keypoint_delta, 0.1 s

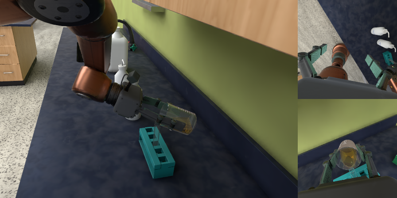R 105 350 551, 94 34 1, 1 0 -100, 68. L -385 91 936, 0 100 0, 87 0 -49, 138. Camera 508, 3 47 88, 100 -7 0

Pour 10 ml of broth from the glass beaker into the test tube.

R500501500500499491500499510 L500500500
